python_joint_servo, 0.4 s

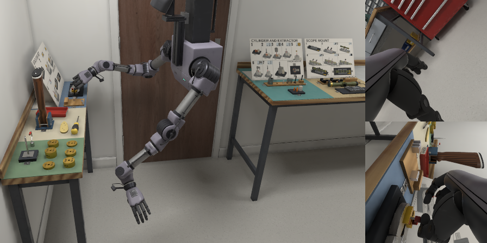R joints 9 49 101 73 -41 -83, 609 -461 837, 79 -23 -57, 37 92 14, 8, tips 15 30 108, 22 63 109, 5 43 74, -11 40 66, -27 38 60. L joints 32 3 25 127 76 -77, 449 371 451, -22 27 -94, -7 -96 -26, 96, tips 15 12 123, 26 -105 124, 5 -106 125, -16 -106 122, -40 -102 103. Torso joints 295. Base. Camera 801 1539 1655, -39 -79 -47, -91 41 6
right.servo_j([0.165, 0.853, 1.758, 1.268, -0.716, -1.449])
right.gripper.move(0.008)
right.move_thumb(0.015, 0.030, 0.108)
right.move_index(0.022, 0.063, 0.109)
right.move_middle(0.005, 0.043, 0.074)
right.move_ring(-0.011, 0.040, 0.066)
right.move_little(-0.027, 0.038, 0.060)
left.servo_j([0.566, 0.051, 0.443, 2.224, 1.330, -1.342])
left.gripper.move(0.096)
left.move_thumb(0.015, 0.012, 0.123)
left.move_index(0.026, -0.105, 0.124)
left.move_middle(0.005, -0.106, 0.125)
left.move_ring(-0.016, -0.106, 0.122)
left.move_little(-0.040, -0.102, 0.103)
torso.move(0.295)
base.move(0.000, 0.000, 0.000)

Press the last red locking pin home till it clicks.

right.servo_j([0.148, 0.847, 1.756, 1.272, -0.700, -1.464])
right.gripper.move(0.009)
right.move_little(-0.027, 0.037, 0.060)
left.servo_j([0.554, 0.052, 0.467, 2.228, 1.337, -1.352])
